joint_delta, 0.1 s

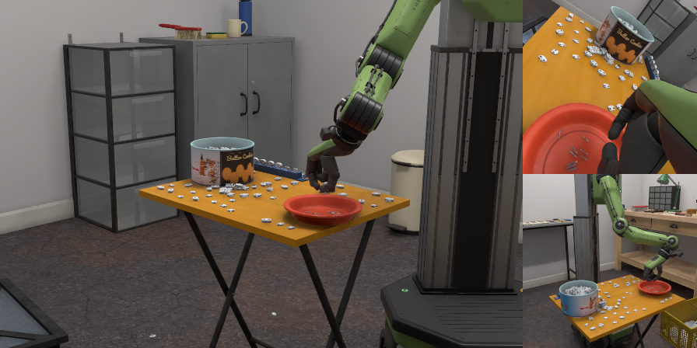R joints 18 29 62 -112 134, 366 -478 52, -4 -2 -100, -88 -48 5, 0, tips 18 36 107, 19 58 108, 7 44 74, -10 40 66. Torso joints 654. Base. Camera 1784 -603 444, -97 0 -24, -1 100 1

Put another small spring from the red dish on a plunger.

R499502508493499500t500500500i500500500m500500501r500500501 T485 B500500500
